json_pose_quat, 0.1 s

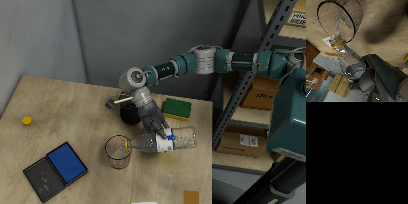R 405 194 1252, -79 59 15, -18 2 -98, 58, tips 16 13 125, 21 84 126, 4 87 126, -13 87 121, -27 81 109. Camera 349 609 2059, 14 -55 -82, -94 -35 7
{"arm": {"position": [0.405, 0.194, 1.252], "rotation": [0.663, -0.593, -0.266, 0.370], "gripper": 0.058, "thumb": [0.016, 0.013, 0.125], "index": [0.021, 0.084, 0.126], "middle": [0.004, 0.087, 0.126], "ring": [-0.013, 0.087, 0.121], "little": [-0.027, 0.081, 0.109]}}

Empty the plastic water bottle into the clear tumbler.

{"arm": {"position": [0.406, 0.195, 1.255], "rotation": [0.663, -0.592, -0.256, 0.380], "gripper": 0.043, "thumb": [0.016, 0.029, 0.122], "index": [0.021, 0.074, 0.125], "middle": [0.004, 0.079, 0.125], "ring": [-0.013, 0.085, 0.121]}}
